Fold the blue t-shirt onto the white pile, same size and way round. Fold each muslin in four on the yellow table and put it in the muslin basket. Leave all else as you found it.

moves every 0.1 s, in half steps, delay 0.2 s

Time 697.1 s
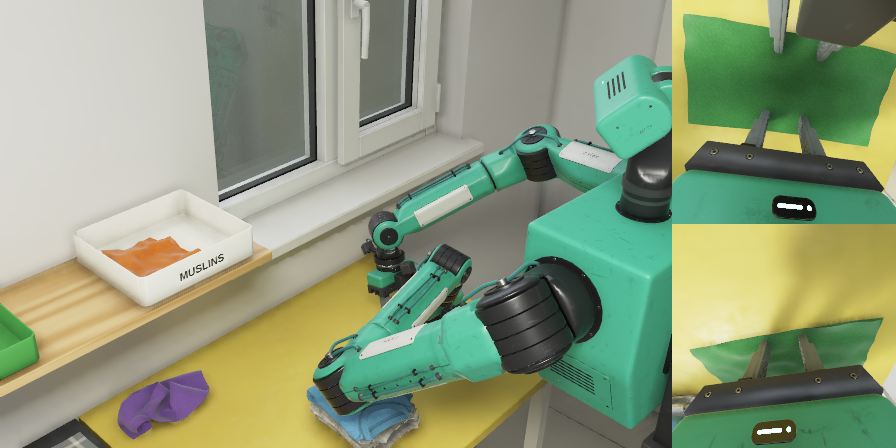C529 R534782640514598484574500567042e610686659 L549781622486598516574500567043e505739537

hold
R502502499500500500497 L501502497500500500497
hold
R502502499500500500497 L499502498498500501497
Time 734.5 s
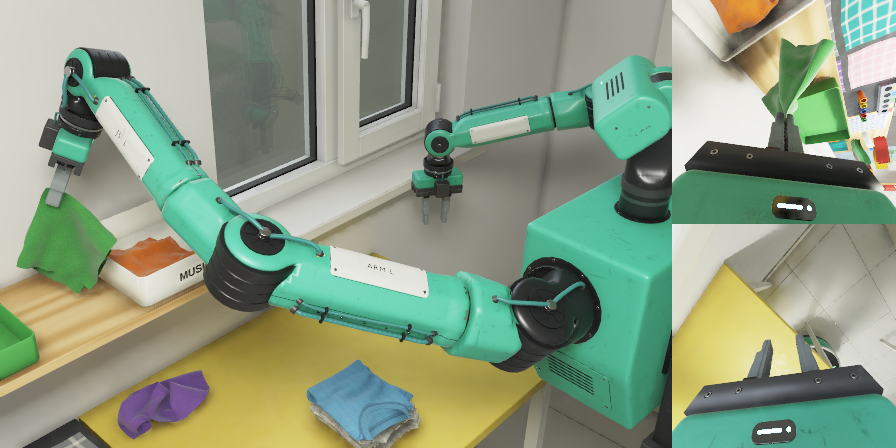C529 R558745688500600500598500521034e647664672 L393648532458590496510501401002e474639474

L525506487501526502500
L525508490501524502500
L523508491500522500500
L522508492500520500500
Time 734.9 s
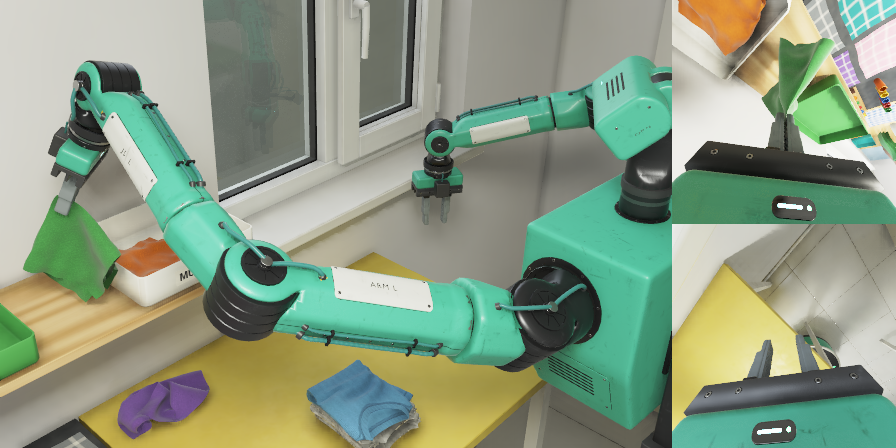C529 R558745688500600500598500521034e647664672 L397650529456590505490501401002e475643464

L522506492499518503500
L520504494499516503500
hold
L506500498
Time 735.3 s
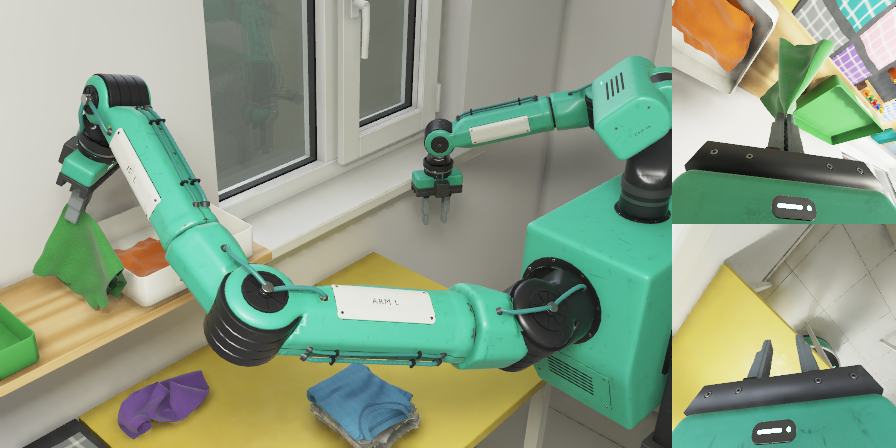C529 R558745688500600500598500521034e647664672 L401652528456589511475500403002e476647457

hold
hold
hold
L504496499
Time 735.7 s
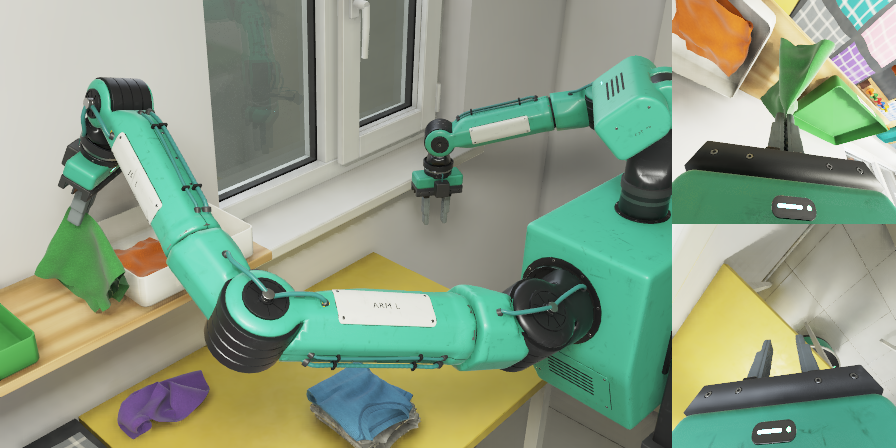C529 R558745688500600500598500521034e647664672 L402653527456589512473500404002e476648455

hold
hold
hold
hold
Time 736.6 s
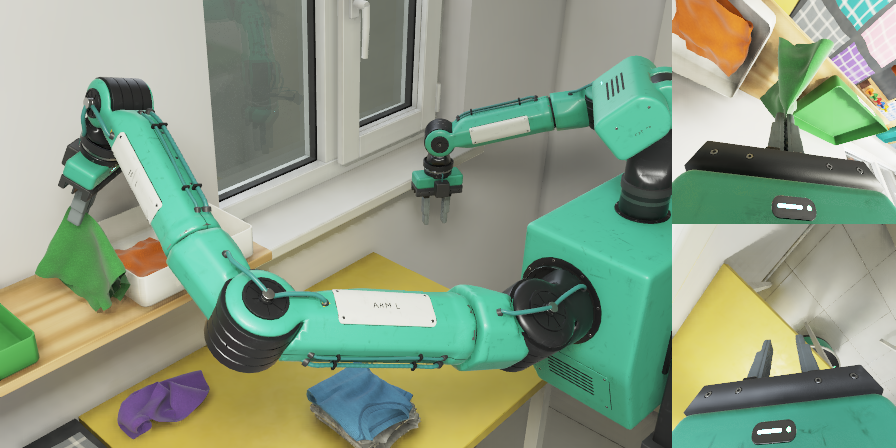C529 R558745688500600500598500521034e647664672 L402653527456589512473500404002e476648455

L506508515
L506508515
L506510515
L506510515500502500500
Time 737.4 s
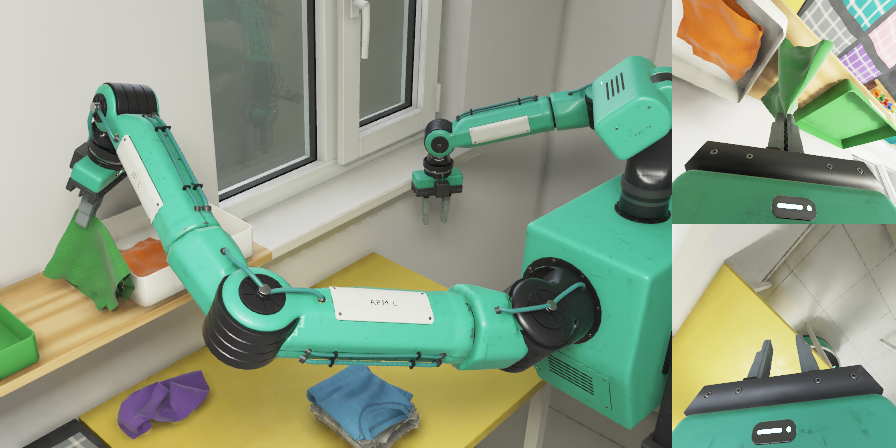C529 R558745688500600500598500521034e647664672 L402657534457589513471500404002e475649458

L509512520500502500500
L508514522
L509516523
L510516522500502500500
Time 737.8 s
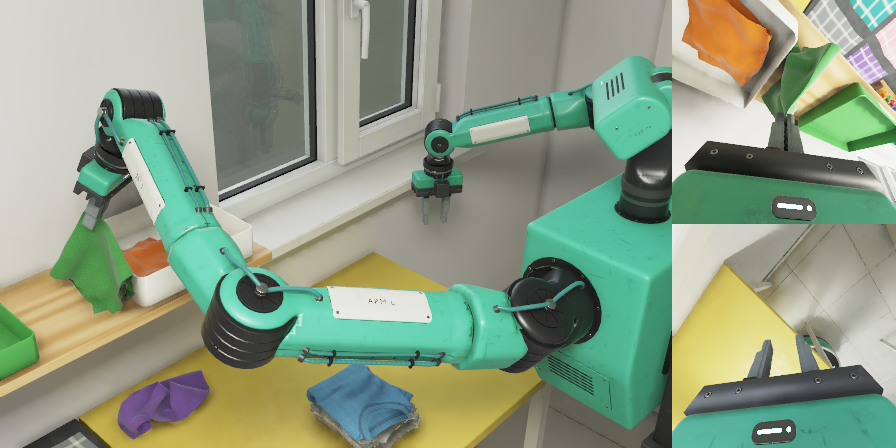C529 R558745688500600500598500521034e647664672 L403661538457589513470500404002e474649459

L510514522e498494511
L511514524
L514516524500502500500
L513518523498502501500
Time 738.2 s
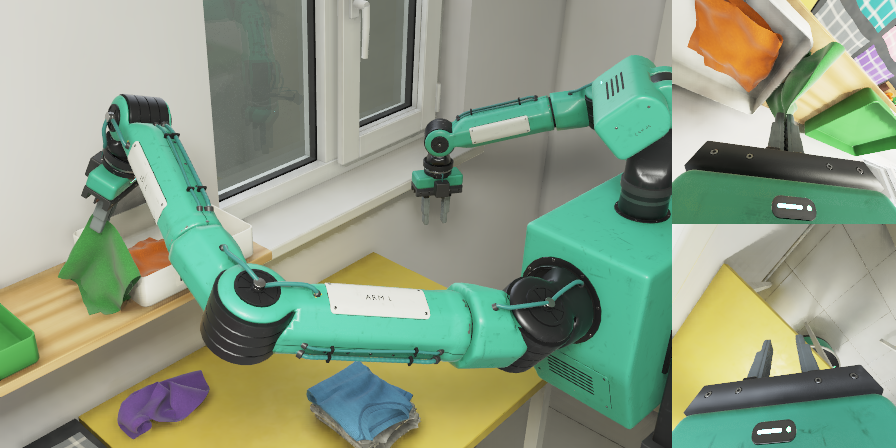C529 R558745688500600500598500521034e647664672 L405665544457589514470500405002e474649461

L513518523498502501500
L514520524498502501500
L515520526498502501500
L517520525498502501500
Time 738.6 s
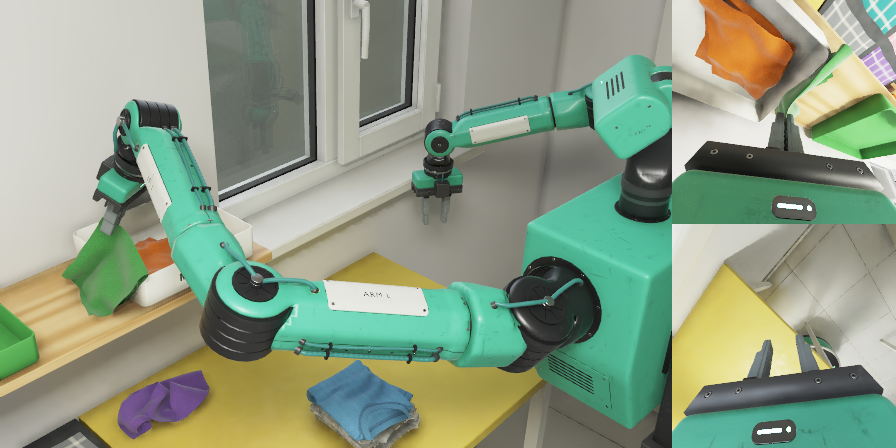C529 R558745688500600500598500521034e647664672 L407670549457589513469499405002e473650463

L516520523498502501500
L516518523498502501500
L516516523497502499500
L515516526496502501500
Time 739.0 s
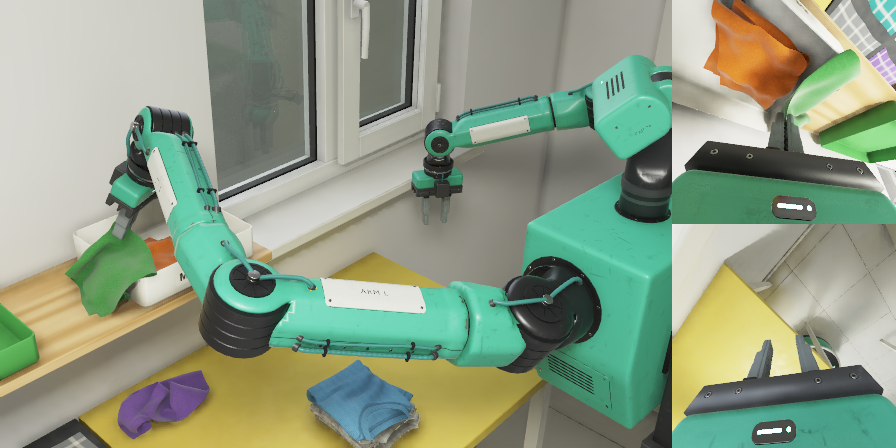C529 R558745688500600500598500521034e647664672 L410675554456589512467497405002e472651465

L516516528
L516514528498502501500
L516512528497502499500e498492526
L516512528496502501500
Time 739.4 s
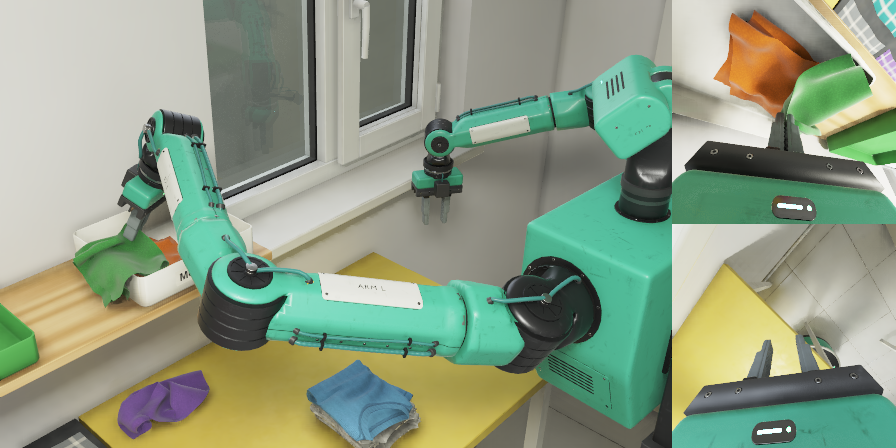C529 R558745688500600500598500521034e647664672 L413679560456589511467495406002e471651469

L515510529496502501500
L515510529
L515510529497502499500
L515510529496502501500
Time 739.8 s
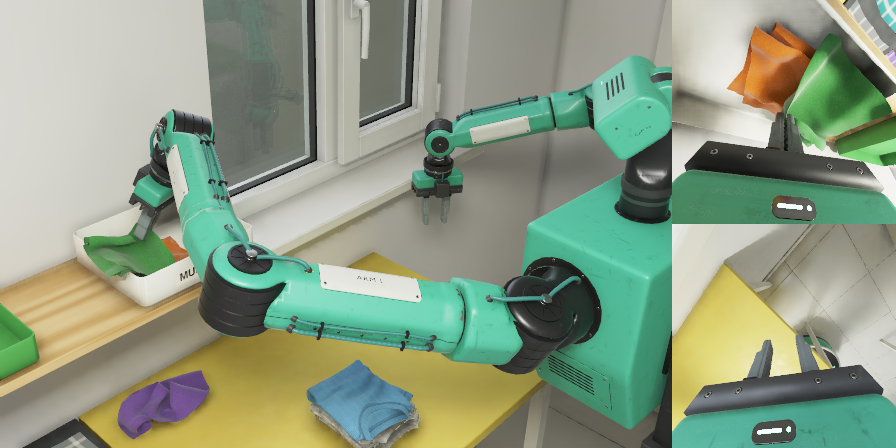C529 R558745688500600500598500521034e647664672 L415682567456589509465492407002e471649474

L515508529
L515506526498500501500
L515506526498502501500
L513506525
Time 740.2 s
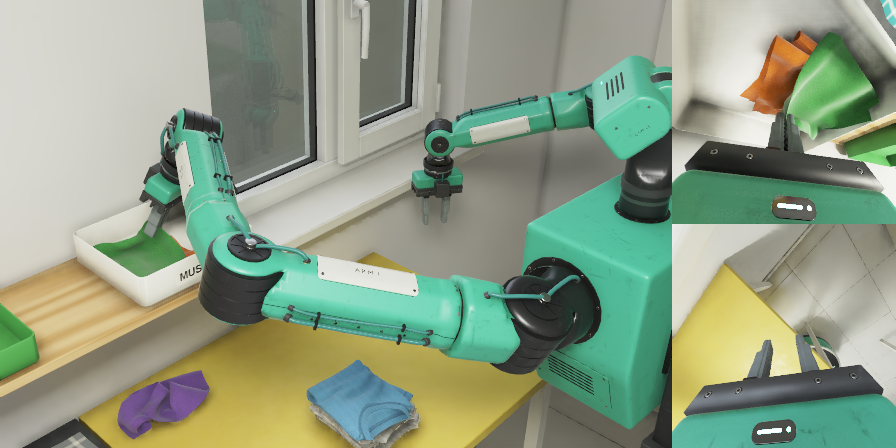C529 R558745688500600500598500521034e647664672 L418685573456590507465490407002e470649480

L513506525
L513504525497500499500
L513504523
L513504523e502492530
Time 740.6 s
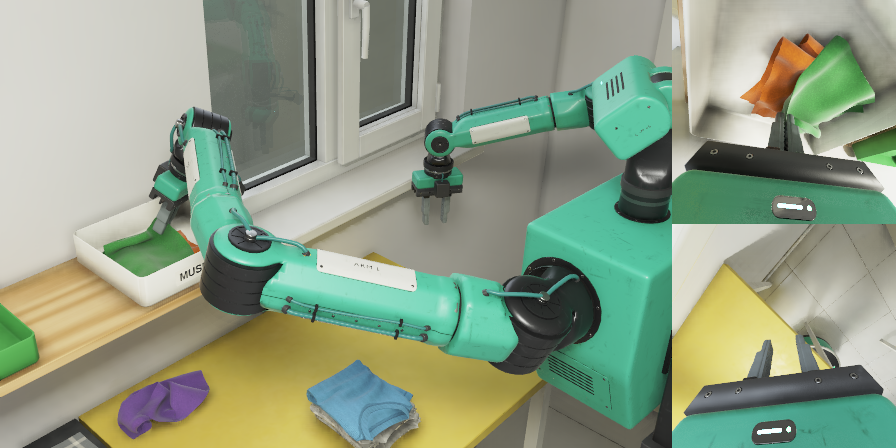C529 R558745688500600500598500521034e647664672 L421687579456590506464489407002e470649485

L512504521
L512502521498502501500
L511502519
L509502520
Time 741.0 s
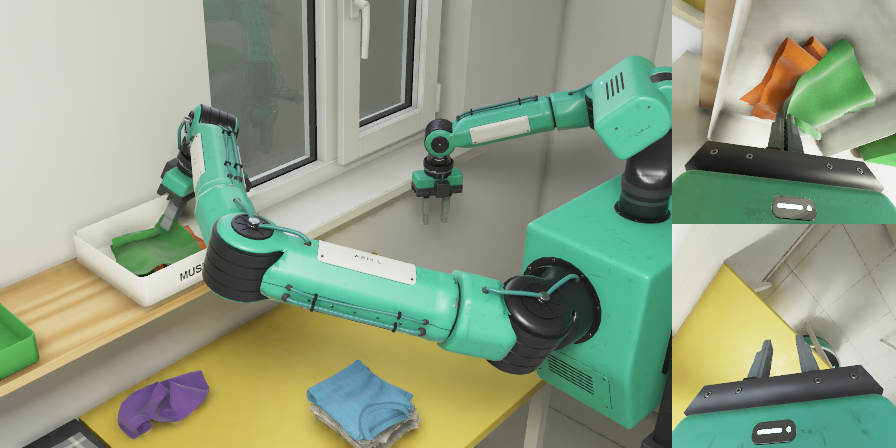C529 R558745688500600500598500521034e647664672 L423688584456590505464488408002e470647490

L511502519
L509502516
L507500514499500498500
L509500513
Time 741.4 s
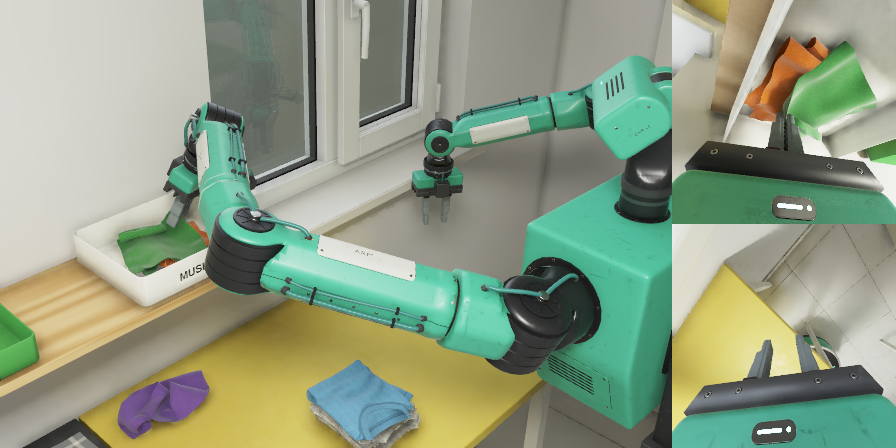C529 R558745688500600500598500521034e647664672 L425689589456590505463487408002e470647495

hold
L503498501
hold
hold
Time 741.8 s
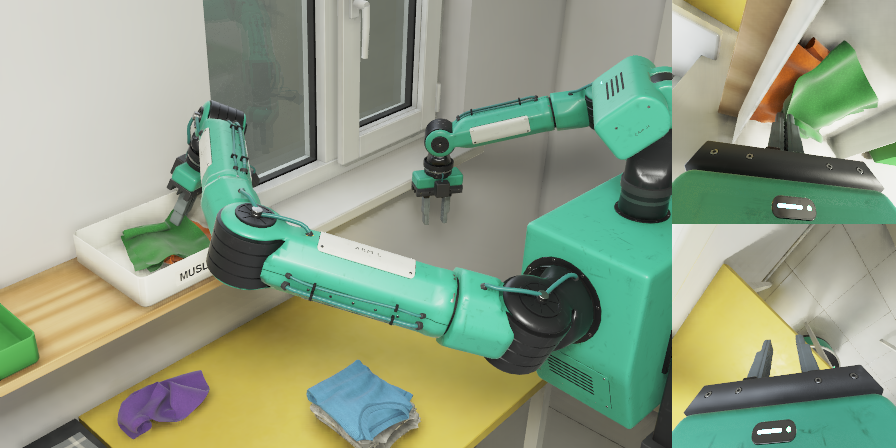C529 R558745688500600500598500521034e647664672 L425689591457590504463487408002e470647498

hold
hold
hold
L502498499
hold
L502498499
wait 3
L503500501
L503502501
L503504501
L503504501
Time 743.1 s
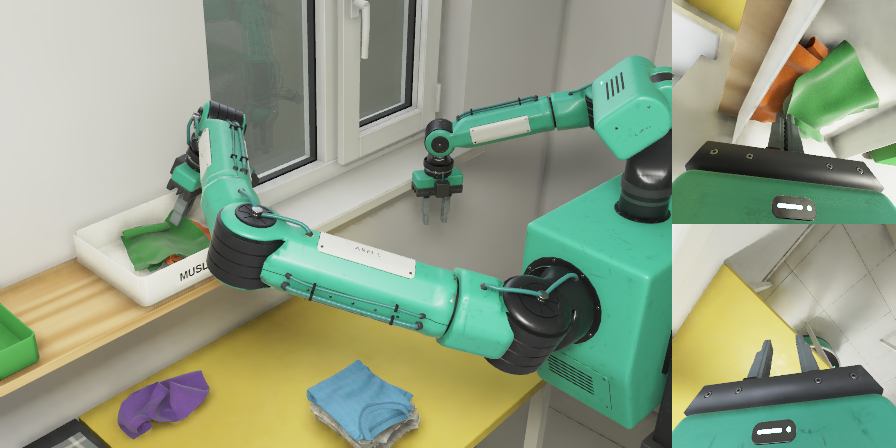C529 R558745688500600500598500521034e647664672 L425690591457590504463487408002e470647498

hold
hold
hold
L503498498498502501518
hold
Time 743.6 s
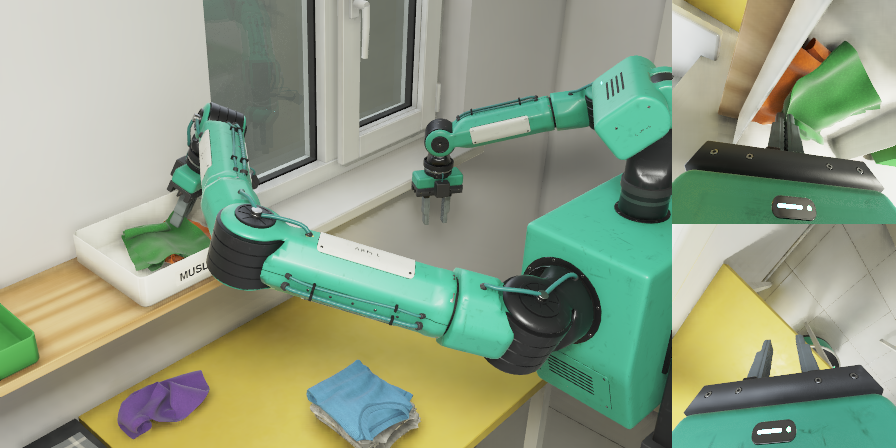C529 R558745688500600500598500521034e647664672 L425690592457590504463487408002e470648498

L503498501500500500500
hold
hold
hold
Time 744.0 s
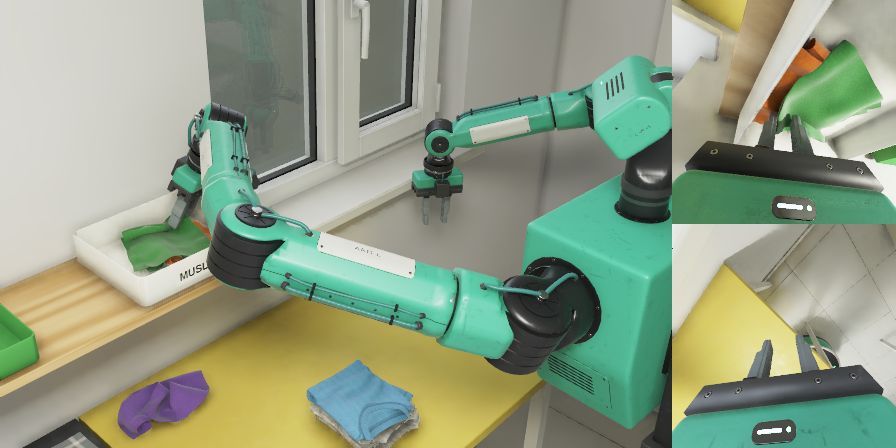C529 R558745688500600500598500521034e647664672 L425691592456590504463486408020e470648498

L505492497
L509480496
L513470498
L516466499
L519462499
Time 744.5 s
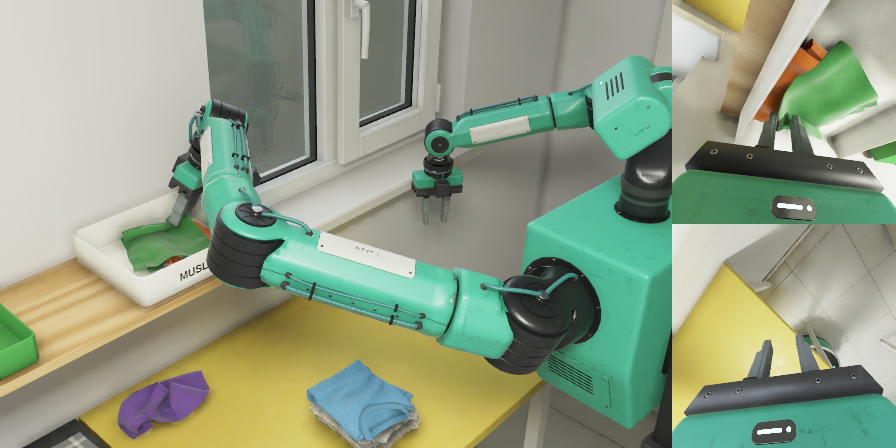C529 R558745688500600500598500521034e647664672 L426688591456590504463486408020e470647498

L520458498e507478507
L520454498
L522450500
L523454494500496500500
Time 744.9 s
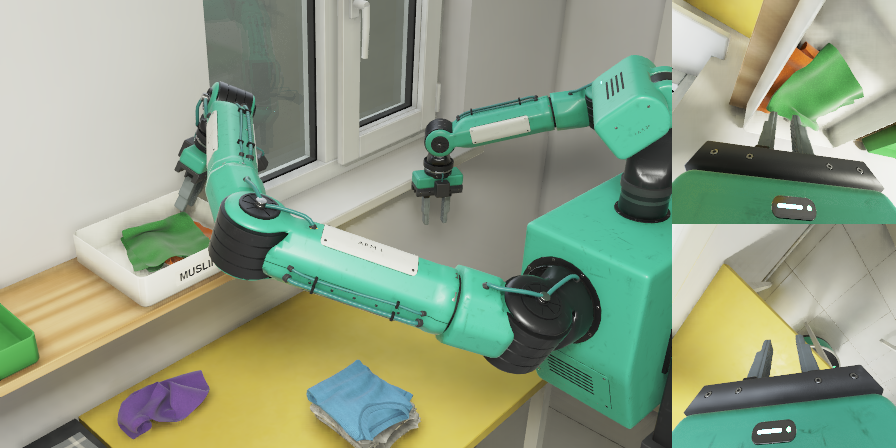C529 R558745688500600500598500521034e647664672 L430680591456590504463486408020e472643498

L521458488502492499500
L523460477502488496500
L526460467504484495500
L532462461504480495500e506482484
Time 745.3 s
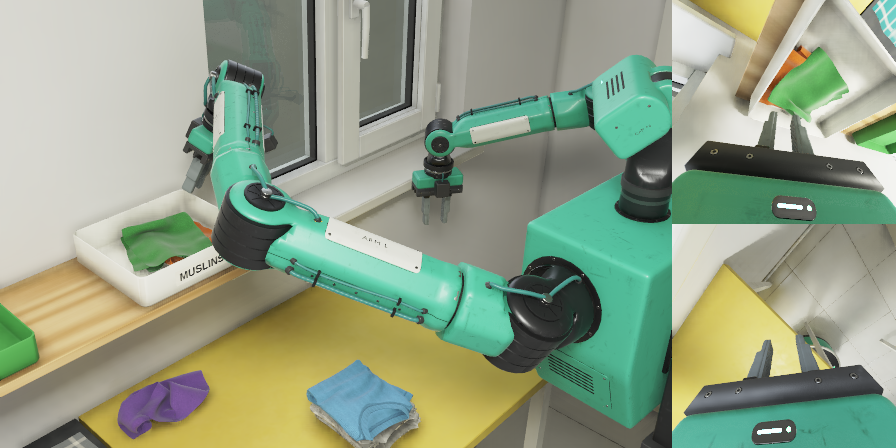C529 R558745688500600500598500521034e647664672 L435670590457590503466487407020e473639498

L535466456503478493500e506482481
L540468453503478493500
L541474450503480493500
L538482450503480493500
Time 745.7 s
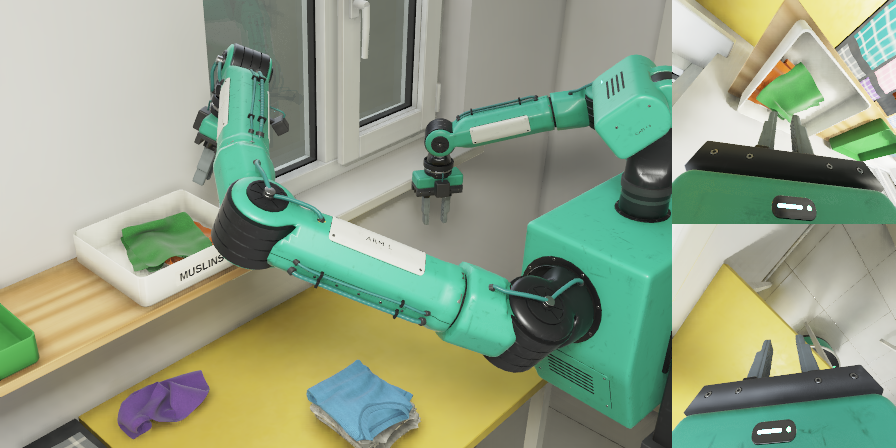C529 R558745688500600500598500521034e647663672 L441663581461592499481491402020e474636493

L536486451503478493500e505492472
L536492453504476492500e511480470
L534496455504474492500e512480468
L533498456504472492500e513480469
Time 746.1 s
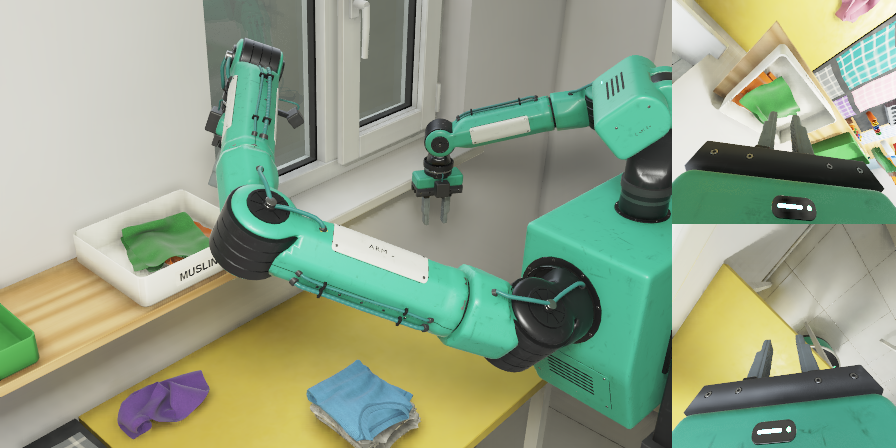C529 R558745688500600500598500521034e647664672 L449659571466594496496494400020e475634485

L531498457506472491500e513482469
L529498458506474491500e513484469
L528498459504476492500e511490470
L526498460504478492500e505500472
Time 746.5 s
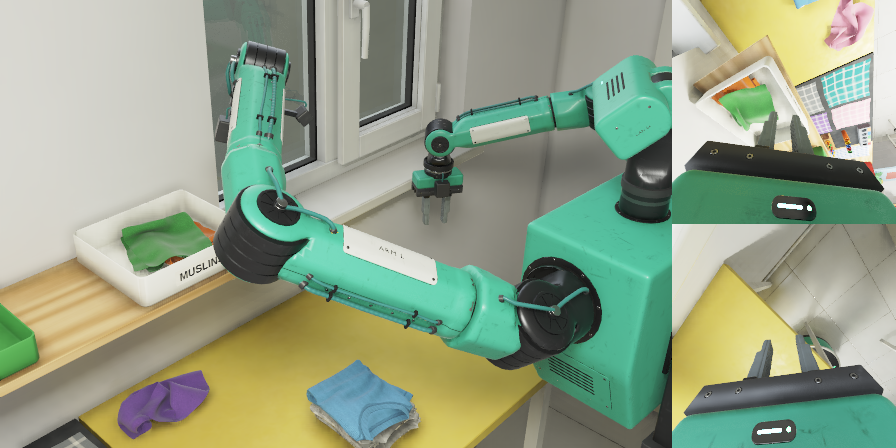C529 R558745688500600500598500521034e647664672 L456659561473596493517498401020e478630476

L526498463504478492500e502506474
L522498465503478493500e501508477
L521500466503482493500e501510480
L518498470504484495500e501510480
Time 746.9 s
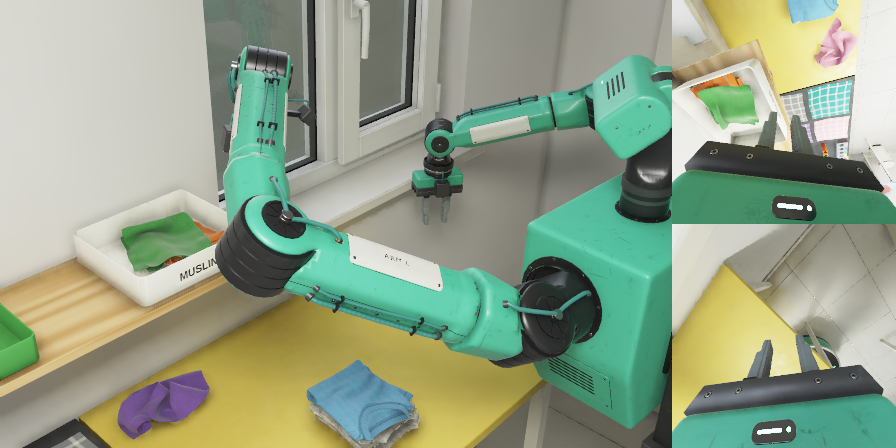C529 R558745688500600500598500521034e647664672 L461659553479598492533500406020e479630468

L518498473502484496500e502506482
L514498481502488496500
hold
L503498498
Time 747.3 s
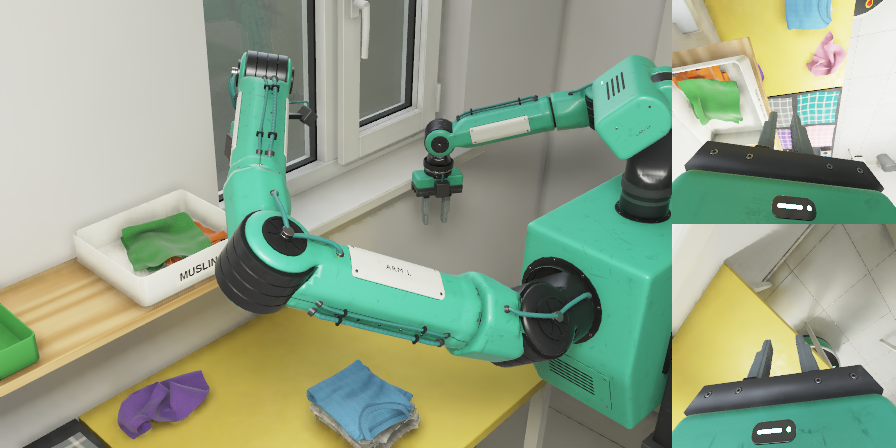C529 R558745688500600500598500521034e647664672 L465659547484598492545500411020e480632462

hold
hold
L505510494502496499522
L508522487502490496500
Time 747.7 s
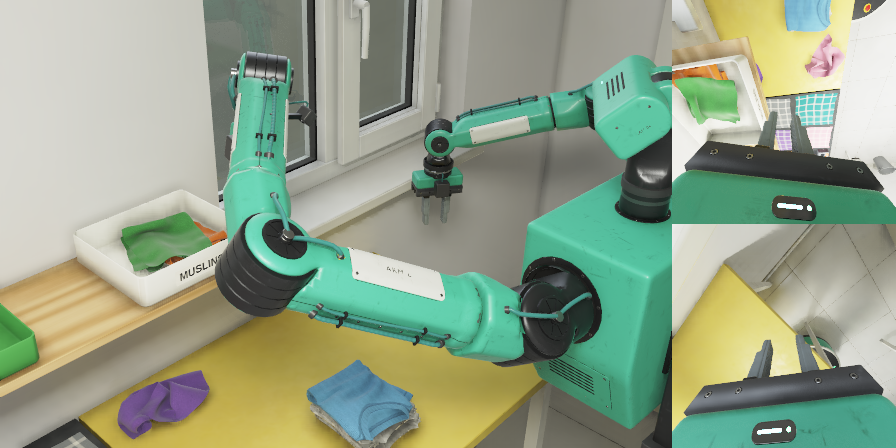C529 R558745688500600500598500521034e647664672 L465659546485599492546500411020e480632461

L510532483504488495500
L510536483505486494500
L512540482505484494500
L512542482505484494500
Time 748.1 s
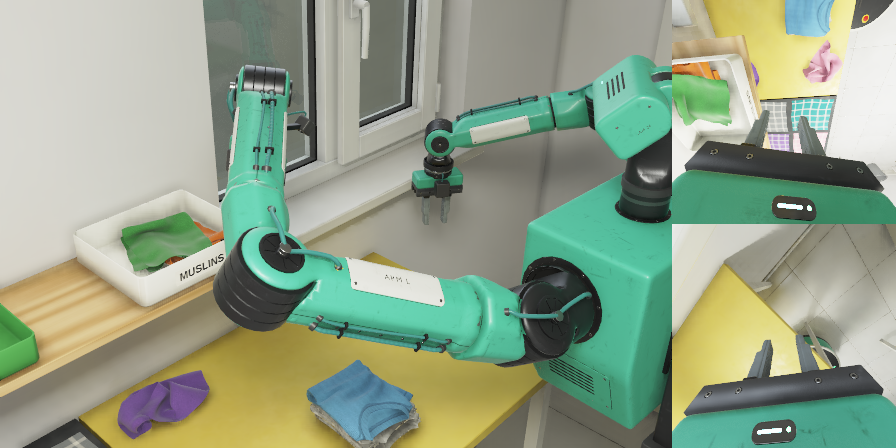C529 R558745688500600500598500521034e647664672 L466665544488599494552501415042e479635459

L512546479504482492500
L514548478506480491500e501530473
L515552480507480493500e502530472
L516552481507480493500e502534472
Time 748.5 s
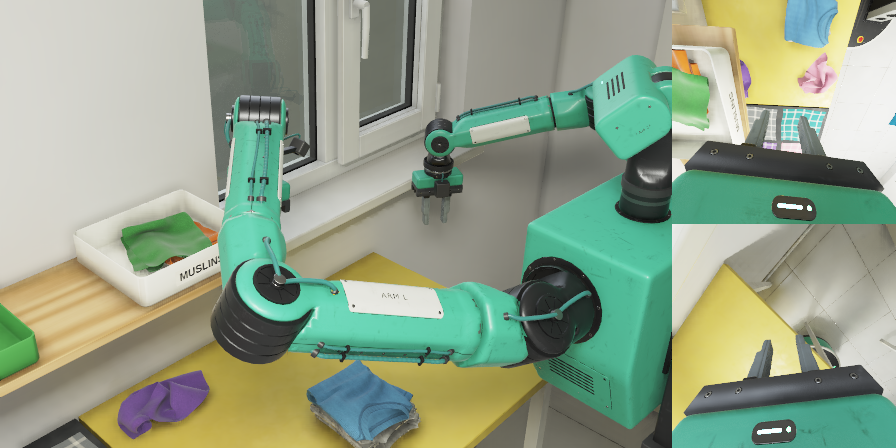C529 R558745688500600500598500521034e647664672 L468675540494600496563501423042e479643453

L516556481504480495500e502534474
L519558482502478496500e502530479
L519558482501478497500
L518560483502480499500
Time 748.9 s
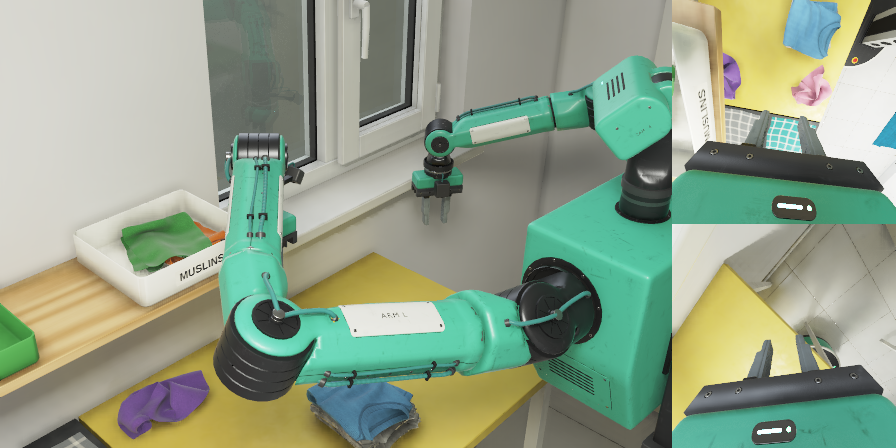C529 R558745688500600500598500521034e647664672 L471688536499600500575500434042e480650446

L518562483500480500500
L519562482500478500500
L518562483500478500500
L518562483500478500500
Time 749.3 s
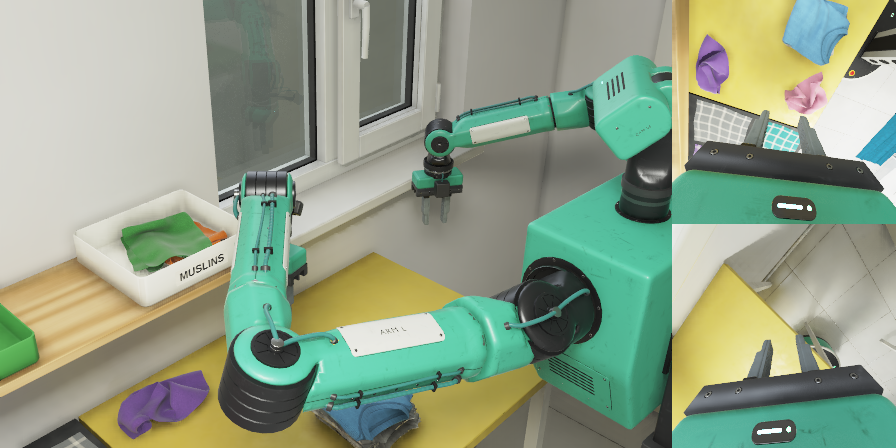C529 R558745688500600500598500521034e647664672 L474702532500600500585500447042e481658440

L518564483500478500500
L516562484501480502500
L517560486501480502500
L517558486500480500500
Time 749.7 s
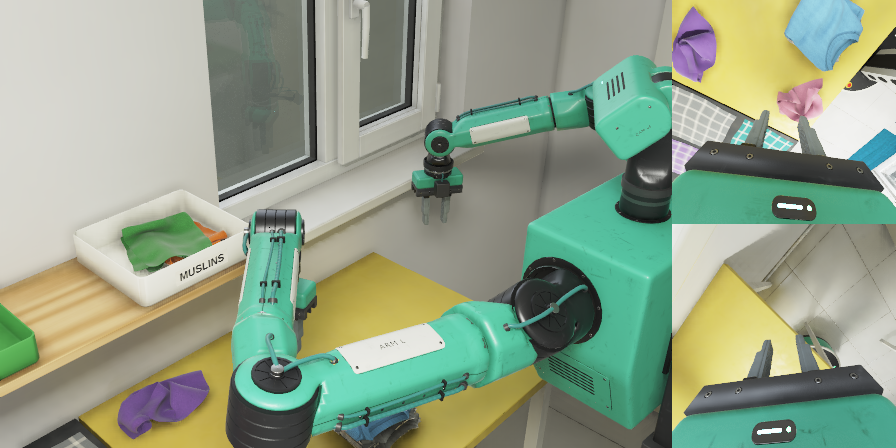C529 R558745688500600500598500521034e647664672 L477716528500600500593500462042e482665436

L515558487500478500500
L515558487500478500500
L514554488500480500500
L515550490500482500500
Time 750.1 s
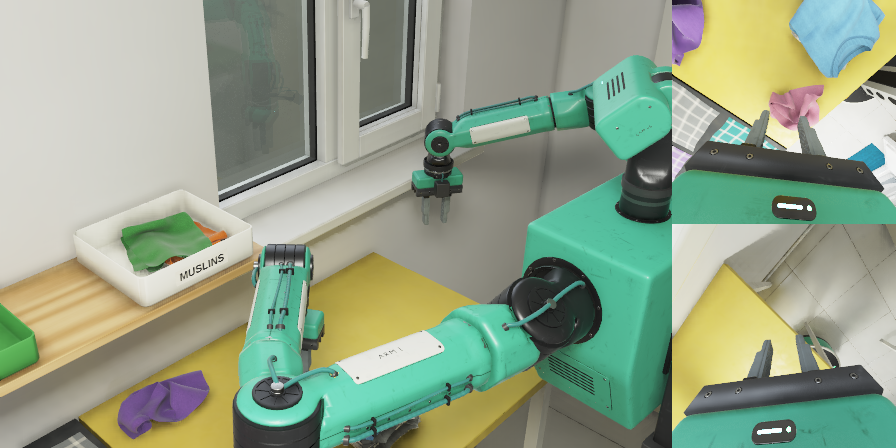C529 R558745688500600500598500521034e647664672 L480730526500600500598500478042e484670433

L513548491500484500500
L513546491500484500500
L513542494500484500500e496512501
Re494498499 L513538494501486502500e497510502
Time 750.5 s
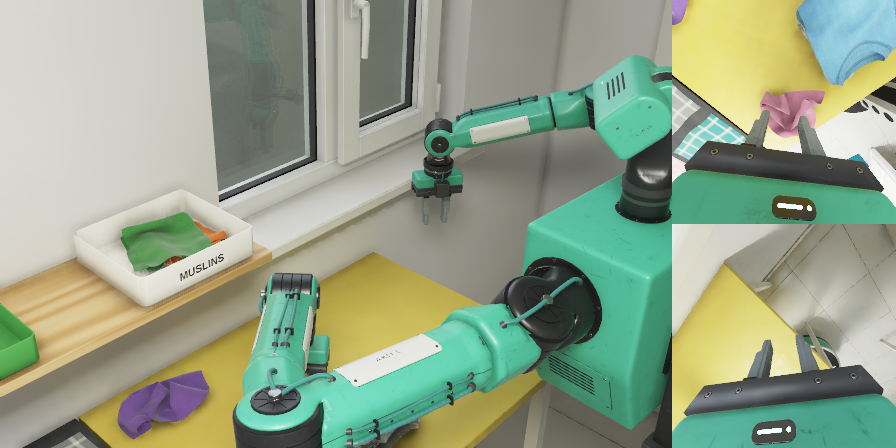C529 R558745688500600500598500521034e647664672 L483742524500600500600500491042e484672432

L510534493501488502500
L508528494500490500500
L505516497500494500500
hold
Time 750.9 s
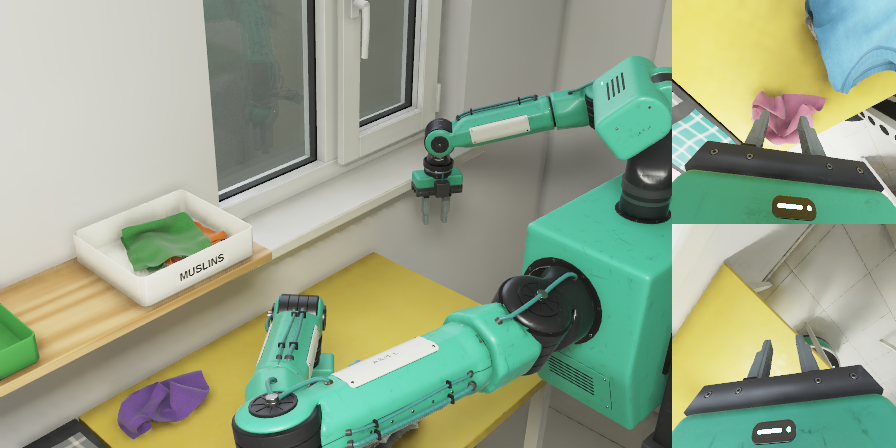C529 R558745688500600500598500521034e647663672 L485750522500600500600500502042e484674432

hold
hold
L511500502
L518504505500498500500
L523506506500496500500
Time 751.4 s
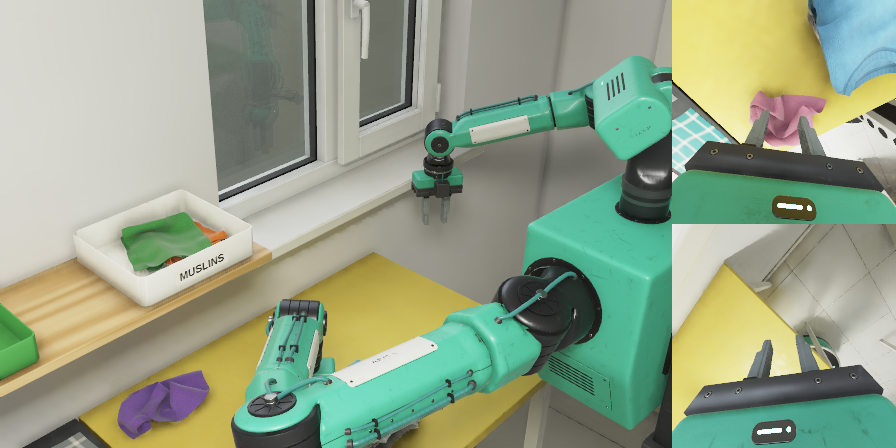C529 R558745688500600500598500521034e646663672 L485752522500600500600500504042e484674432

L529508507
L532512507500498500500
L532516507500496500500
Re496504501 L533518509500496500500e486506522
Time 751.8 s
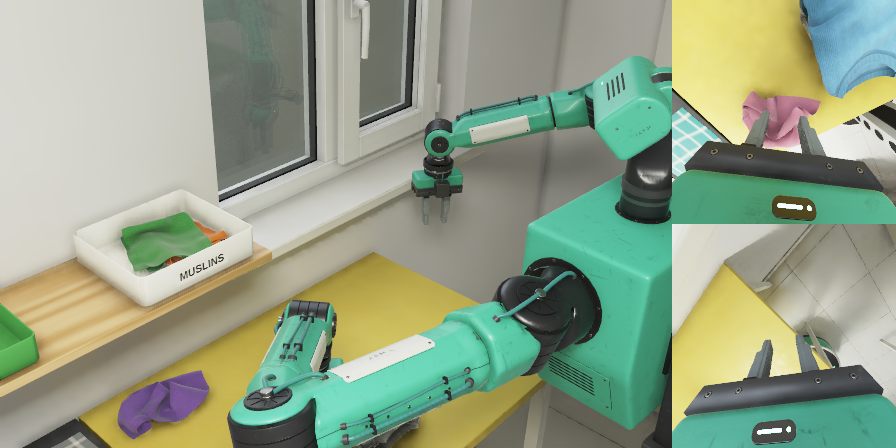C529 R558745688500600500598500521034e646663672 L489753523500600500600500505042e483674434

L533522509500496500500e484508523
L531526506500496500500e484508523
L527526504502496499500
L523526501502494499500
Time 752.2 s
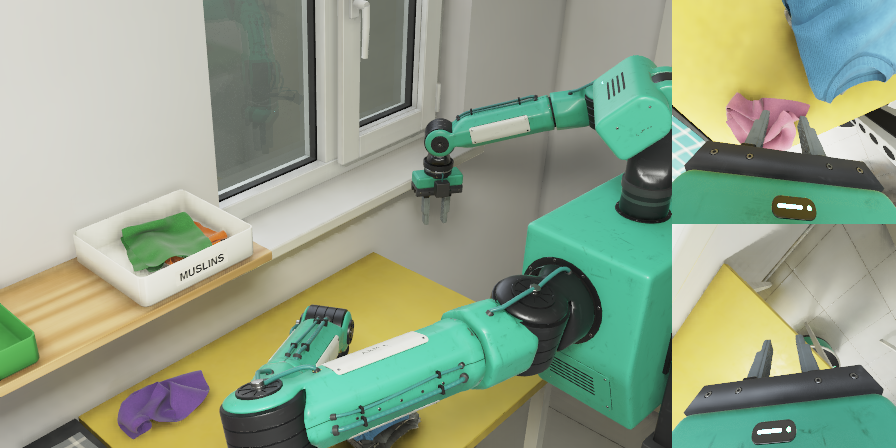C529 R558745688500600500598500521034e647663672 L496758525500600499600500509042e480675438

L519530499
L515534497500498500500
L511536498
L508536497
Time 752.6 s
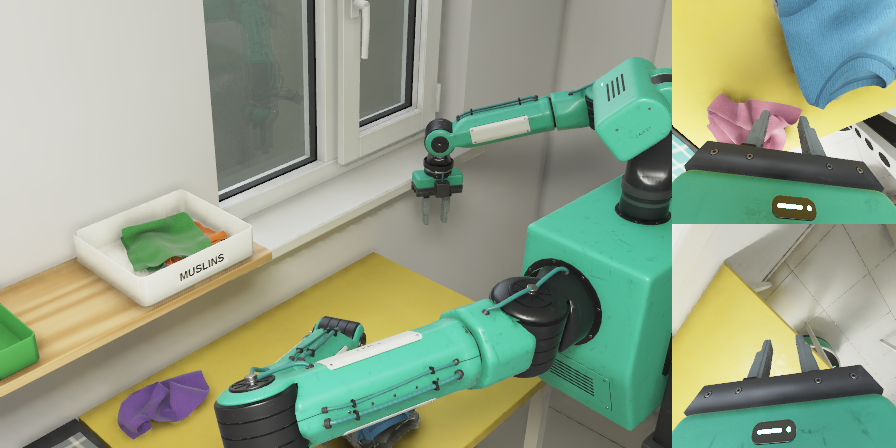C529 R558745688500600500598500521034e647664672 L501765526500600500599500512042e478676442

L509536496e494516516
L508534494e497520509
L506530491e497512509
L505522487e500506500
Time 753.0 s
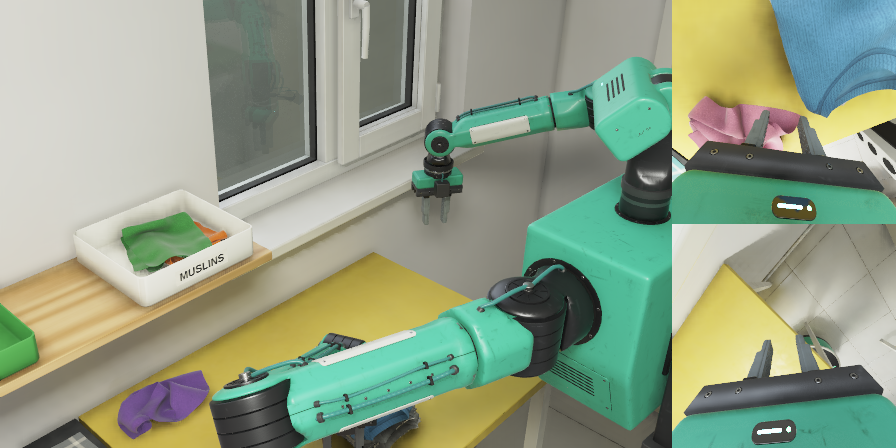C529 R558745688500600500598500521034e647664672 L502773526500600500599500512042e476679445

L506516484
L503512483
L503508486
L503504493
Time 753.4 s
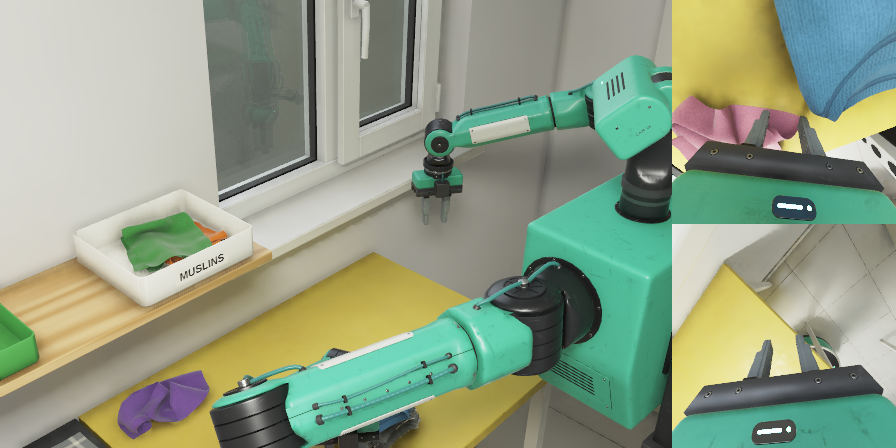C529 R558745688500600500598500521034e647663672 L503779523500600500599500512042e477681445

L503500498
hold
hold
hold
L501500497
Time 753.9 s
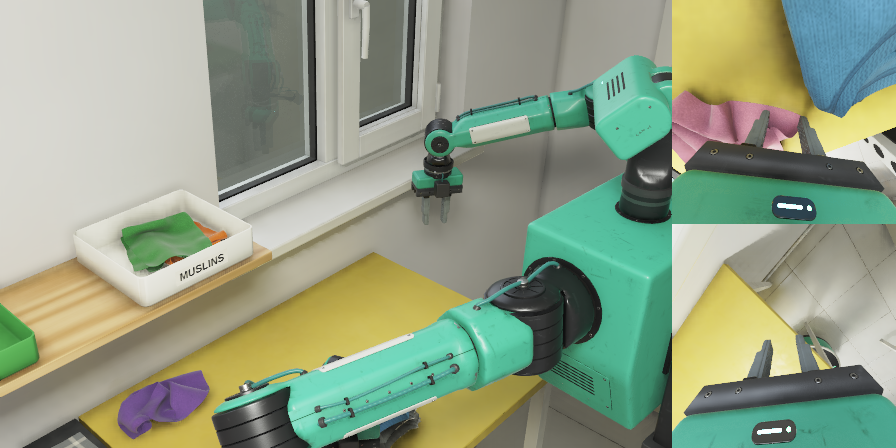C529 R558745688500600500598500521034e647663672 L503780521500600500599500513042e477681444

L499504496
L499506496
L501506497
hold
hold
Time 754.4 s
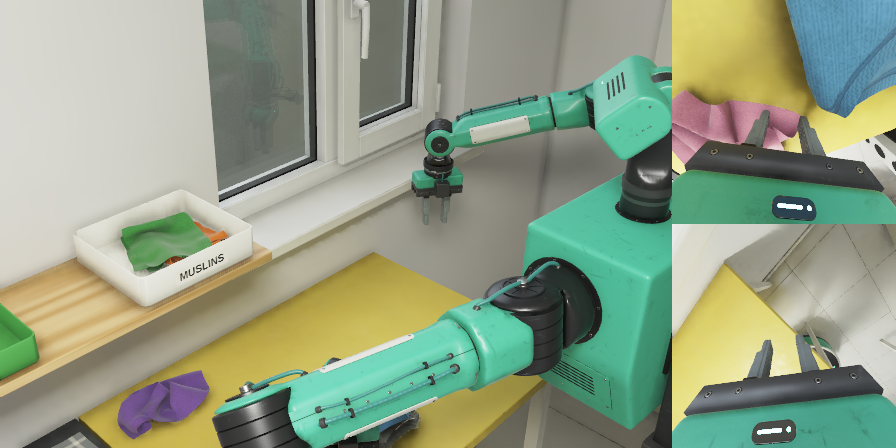C529 R558745688500600500598500521034e647663672 L503781521500600500599500512042e477681443

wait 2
L502500499500500500497
hold
L502500499500500500497
hold
